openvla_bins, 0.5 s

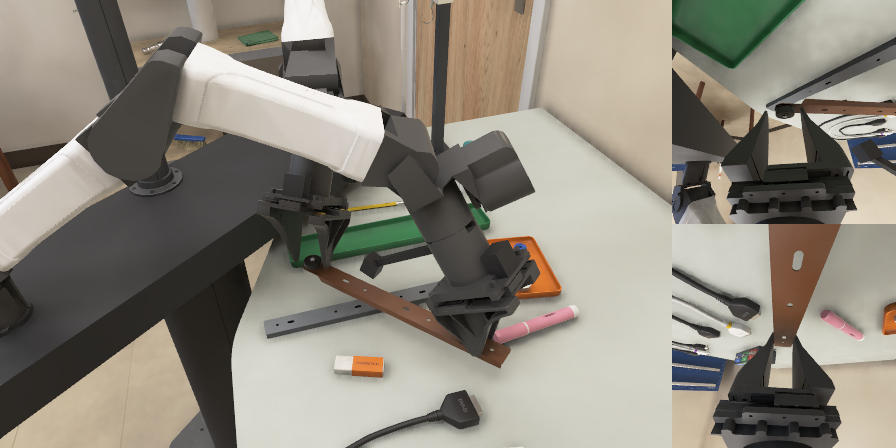R 166 136 611, 51 84 18, 62 -50 61, 26. L -34 47 739, -15 98 9, 92 17 -34, 44. Camera 544, -8 -80 -60

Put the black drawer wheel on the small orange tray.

128 128 128 128 128 128 53 128 129 126 125 128 128 149
